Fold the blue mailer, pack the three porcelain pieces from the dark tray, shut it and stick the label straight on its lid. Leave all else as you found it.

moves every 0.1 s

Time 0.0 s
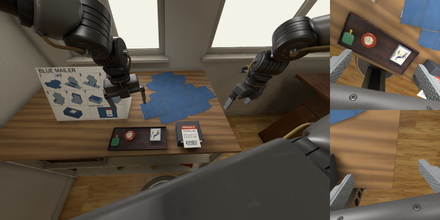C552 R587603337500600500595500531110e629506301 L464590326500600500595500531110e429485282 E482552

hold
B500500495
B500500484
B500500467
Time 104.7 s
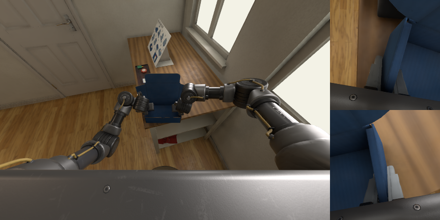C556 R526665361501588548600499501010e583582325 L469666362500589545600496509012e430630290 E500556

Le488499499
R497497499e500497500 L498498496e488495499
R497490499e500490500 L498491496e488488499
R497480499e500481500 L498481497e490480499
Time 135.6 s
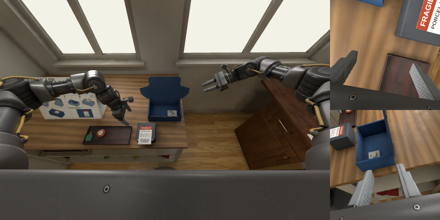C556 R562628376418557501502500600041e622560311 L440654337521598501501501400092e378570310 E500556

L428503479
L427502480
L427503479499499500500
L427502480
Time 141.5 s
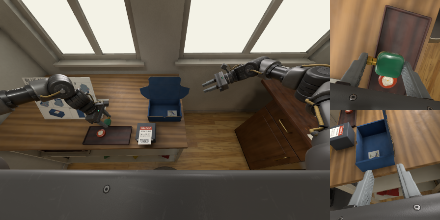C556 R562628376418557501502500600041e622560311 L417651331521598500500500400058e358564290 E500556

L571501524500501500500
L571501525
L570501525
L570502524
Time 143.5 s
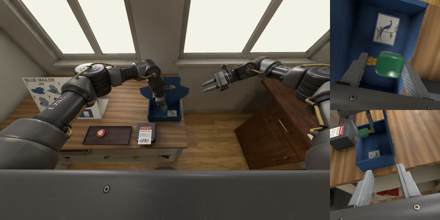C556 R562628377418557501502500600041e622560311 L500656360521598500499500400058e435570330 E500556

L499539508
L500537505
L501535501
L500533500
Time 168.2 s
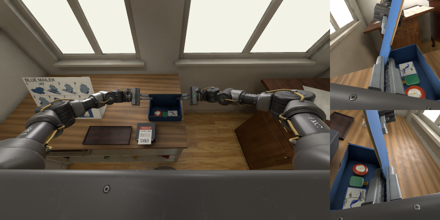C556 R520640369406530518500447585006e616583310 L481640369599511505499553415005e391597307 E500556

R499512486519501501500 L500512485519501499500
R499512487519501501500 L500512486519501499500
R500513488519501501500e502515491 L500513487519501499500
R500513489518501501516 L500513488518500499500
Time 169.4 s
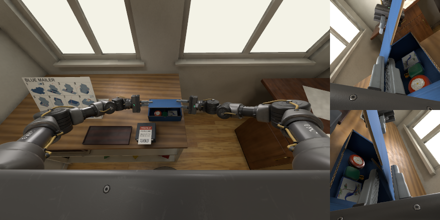C556 R520647361406521528500420560023e618591304 L480646362599508509499580440005e388601302 E500556

R510499500
R521500500
R528500500 L501501499
R529500500
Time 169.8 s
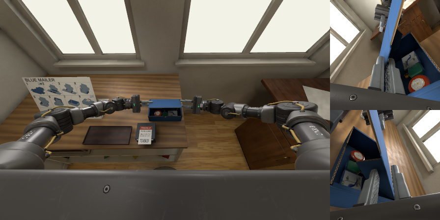C556 R528646362406521529501420560022e622590302 L481646362599508508499580440005e388601303 E500556

R529500500
R527496500499500500478
R522476503495500500500
R514453505491500499500e521461499
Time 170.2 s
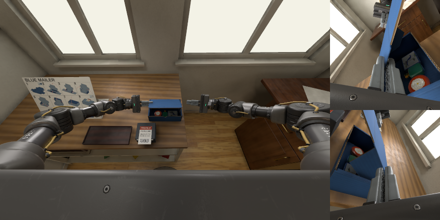C556 R537641362406522528501422563000e627586298 L481646361599507508499580440005e388601303 E500556

R500443503487503496500e520451502
R486449497485507491500e515450504
R466467488485512484500
R453483480485515478500
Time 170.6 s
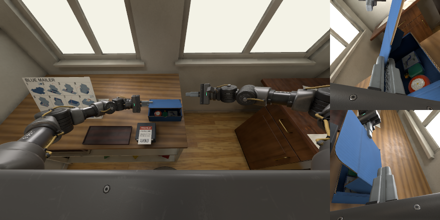C556 R530624360414540532499436577000e633568300 L481647362599507508499580440005e388601303 E500556

R444494474484516475500
R444495475485517474500e443457552
R445496477486517475500e420450557 Le501501500
R448498481489515478500e405449552
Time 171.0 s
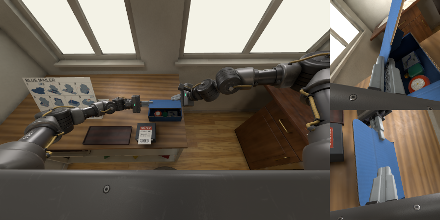C556 R509623350440571537499453588000e614553318 L481647361599507508499580440005e389601303 E500556

R454505488493510485500e416467536
R460511496496506492500
R465516501
R466517502
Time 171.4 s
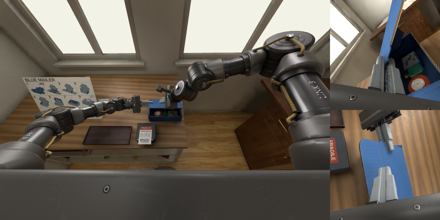C556 R493627349451579537501457591000e587546329 L481647361599507508499580440005e389601303 E500556

R466517502
R467516502
R478510502e478507503
hold
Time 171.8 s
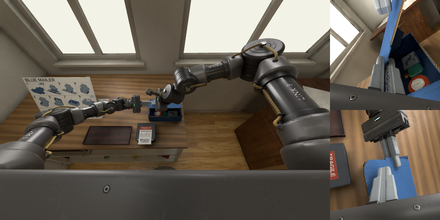C556 R483632349451579537501458591000e575552331 L481647361599507508499580440005e389601303 E500556

R500500500
hold
hold
R500506495
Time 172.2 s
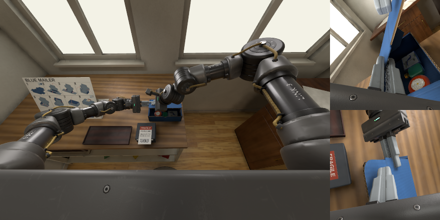C556 R482632349451578537501457591000e574552331 L481647361599507508499580440005e389601303 E500556

R500512490
R500516487
R500517488
R500520489
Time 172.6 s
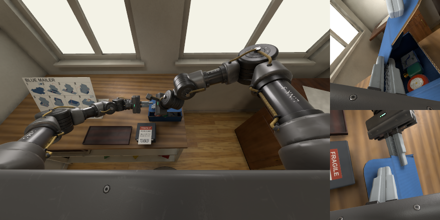C556 R482637346451578538502457590000e574556331 L481648361599508507498580441006e389601303 E500556

R500522491
R500524494
R500524498e500516499
R501524501e499516498 L500495504500499499500
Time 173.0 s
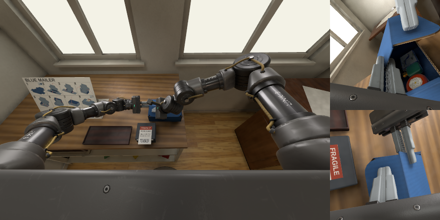C556 R482645345450578538502457590000e574562330 L481648361599508507498580441006e389601303 E500556

R501524504e499515498 L500497502501499499500
R501525505e499516498 L500498501503499498500
R501526506e498515498 L500499500505499498500
R501525507 L500503496507499498500
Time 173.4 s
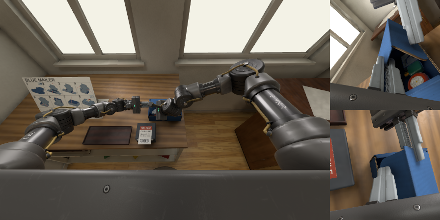C556 R482651347450578538501457590000e573567329 L481648361599508509498583445005e389602302 E500556

R501521506 L500507494510500499500
R501517500 L500511492514500499500
R501510496 L500513492515501499500
R501492494 L500510493511501499500
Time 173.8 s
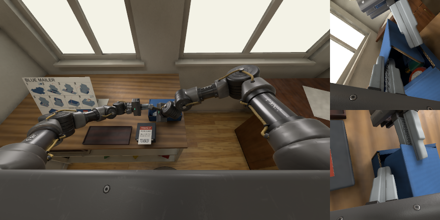C556 R483658346451579537501458591000e573572328 L481652359599505511499592462005e390604301 E500556

R502473497
R508466504498501499500
R516474509494501498500e511469504
R524484517491501497500e514473502
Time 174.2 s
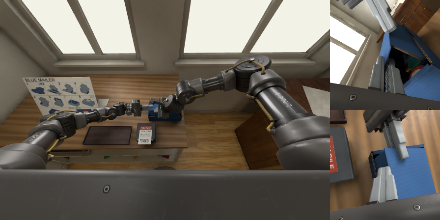C556 R487647348452581534501462593000e576564330 L481653358599505510499593464005e390605301 E500556

R529491522489501496500
R531495523488501495500
R531497522488501496500
R523504513492501497500
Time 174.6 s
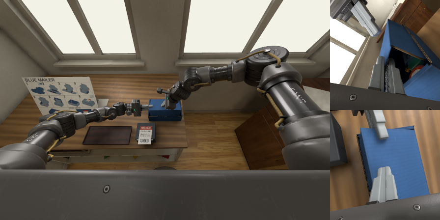C556 R497645355457587523501475597000e582557330 L481653358599505510499593464005e390605300 E500556

R513511504495501498500 L500501499500500500510
R504511498
hold
hold
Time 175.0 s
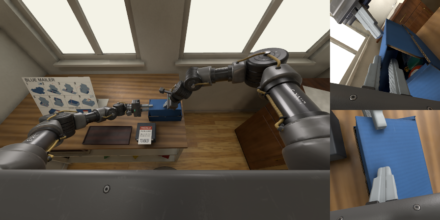C556 R500648356458589519501479598000e583558329 L481653358599505510499593464016e390605300 E500556

L498500500
L486500500
L473500501
L463501501
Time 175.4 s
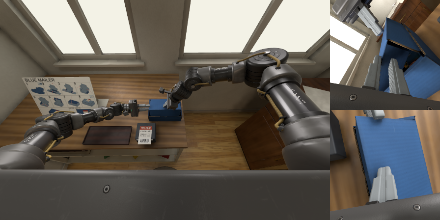C556 R500648356458589519501479598000e582558329 L474653358599505510499593464015e388605299 E500556

R500501499 L464500500500501499485
R500506498 L469494500
R500512495 L475488501
R500517494 L479484500
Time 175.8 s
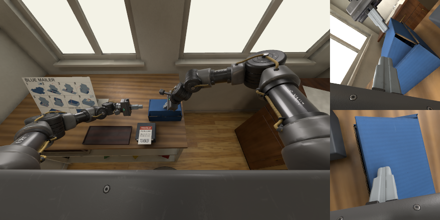C556 R500650356458589520501479598000e583560329 L463651358599504510500593464000e382602297 E500556

R500517494 L480484500
R500517495 L479483500
R500517496e497510499 L479483501
R500517496e497509499 L479484500
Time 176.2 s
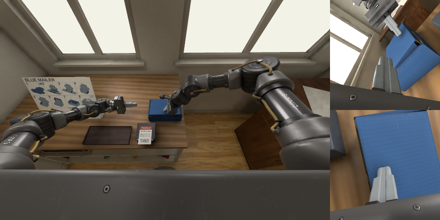C556 R500658354458589520501479598000e582565329 L454644358599504510500593464000e376597295 E500556

R500516497 L481485500500500500500
R500511498 L487490500
hold
hold
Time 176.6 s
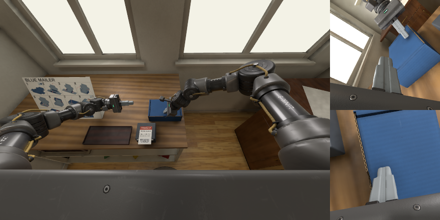C556 R500661353458589519501479598000e581567328 L450641359599504510500593464000e373594294 E500556

hold
R500486500
R498475496500498502524 L500500499
R486479473500488509500
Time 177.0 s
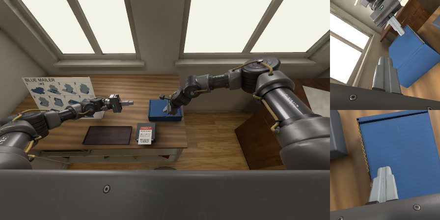C556 R500655352456588519500479598006e583564328 L450641358599504510500593464000e373594293 E500556

R474495446500477517500e520516493
R466499429501472524500
R466492427504473528500 L502500501499499501513
R467482428508477531500 L506500505493495507500
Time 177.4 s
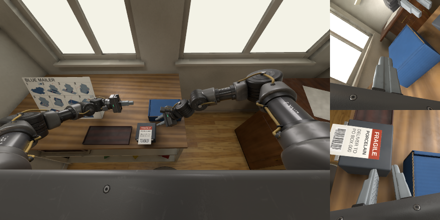C556 R487653326428570501474471592024e591574324 L450641359599505511499593463001e372594293 E500556

R468475432512481533500e524547476 L512501508486490514500e487474503
R470468438515487534500 L515502509481487519500e487468507
R472465445518492534500 L515503509480487520500e491469508
R476466456520500532500 L515503509480487521500
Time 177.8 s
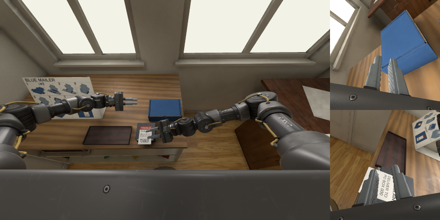C556 R475641304406534498478442579024e598592315 L456642362592532522486579441013e368584296 E500556

R478469466522507529500 L514502509481487521500
R481476476523515525500 L514502508481487521500
R484483484524520520500 L513502507481487520500
R489495492523525513500 L513502506481487520500
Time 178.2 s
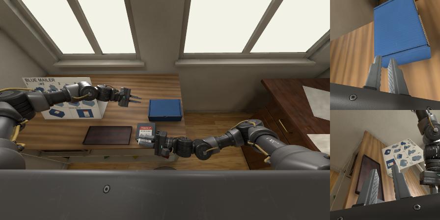C556 R468633295402501522512419557024e596617297 L461643365575561524480556420013e371575302 E500556

R492505497521528506500 L513502506481487520500
R495517498519530499500e466551435 L513501506481487520500
R497526498518532494500e460545431 L513500506480487520500
R501536495516533488500e456538427 L512500506480487520500
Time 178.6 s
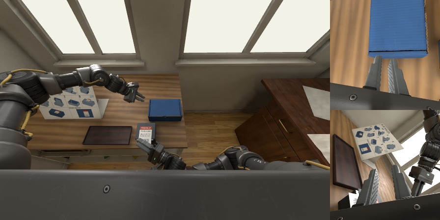C556 R466639294418493557527407527024e585636273 L466643367552584517484529406013e383567315 E500556

R504544492514533482500 L512500505480487520500
R508550486511532476500 L512500504481487521500
R511550483507529473500e457514414 L512498503482487519500
R509535486503519481500e471506435 L509498501488491513500
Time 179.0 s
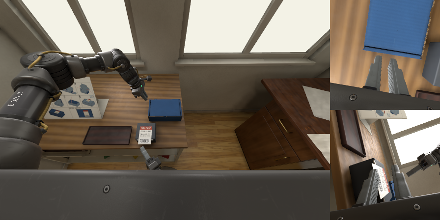C556 R469657290445504584504400507024e568645244 L470643369527596502497502400013e406559327 E500556

R505517492501509490500 L504499500494496506500
hold
R499501500
hold
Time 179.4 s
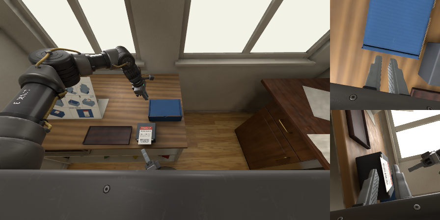C556 R470660289449506586500400507024e565646235 L471643369524597499499500400013e412557329 E500556

hold
hold
R500500499 L502500499
hold
